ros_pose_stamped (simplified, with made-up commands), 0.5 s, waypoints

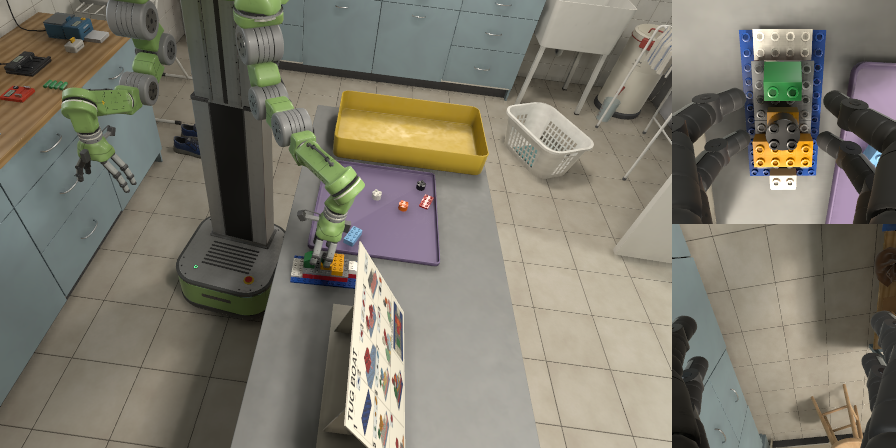R 428 -166 107, 0 0 -100, 0 100 0, 126, tips 18 -74 147, 18 74 147, -18 74 147, -18 -74 147. L 491 513 88, 2 -16 -99, -99 -15 0, 58, tips 18 37 147, 18 -37 147, -18 -36 146, -18 36 146. Base. Camera 1300 673 1044, -69 -11 -71, -24 97 8
right_pose: {position: {x: 0.4275, y: -0.1662, z: 0.1071}, orientation: {x: 0.000, y: -1.000, z: 0.001, w: 0.001}}
right_gripper: {position: 0.1261}
right_thumb: {thumb_x: 0.0184, thumb_y: -0.0738, thumb_z: 0.1467}
right_index: {index_x: 0.0184, index_y: 0.0736, index_z: 0.1467}
right_middle: {middle_x: -0.0184, middle_y: 0.0736, middle_z: 0.1467}
right_ring: {ring_x: -0.0184, ring_y: -0.0736, ring_z: 0.1467}
left_pose: {position: {x: 0.4907, y: 0.5133, z: 0.0884}, orientation: {x: 0.755, y: -0.650, z: 0.062, w: 0.056}}
left_gripper: {position: 0.0579}
left_thumb: {thumb_x: 0.0185, thumb_y: 0.0371, thumb_z: 0.1468}
left_index: {index_x: 0.0184, index_y: -0.0368, index_z: 0.1468}
left_middle: {middle_x: -0.0184, middle_y: -0.0358, middle_z: 0.1461}
left_ring: {ring_x: -0.0184, ring_y: 0.0360, ring_z: 0.1464}
base: {forward: 0.0000, left: 0.0000, turn_left: 0.000}

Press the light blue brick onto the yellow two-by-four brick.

right_pose: {position: {x: 0.4275, y: -0.1663, z: 0.1070}, orientation: {x: 0.000, y: -1.000, z: 0.001, w: 0.001}}
left_pose: {position: {x: 0.4455, y: 0.5260, z: 0.1059}, orientation: {x: 0.713, y: -0.696, z: 0.063, w: 0.060}}
left_gripper: {position: 0.0710}
left_thumb: {thumb_x: 0.0184, thumb_y: 0.0431, thumb_z: 0.1468}
left_index: {index_x: 0.0184, index_y: -0.0438, index_z: 0.1468}
left_middle: {middle_x: -0.0184, middle_y: -0.0435, middle_z: 0.1463}
left_ring: {ring_x: -0.0184, ring_y: 0.0436, ring_z: 0.1465}
base: {forward: 0.0002, left: 0.0001, turn_left: 0.000}
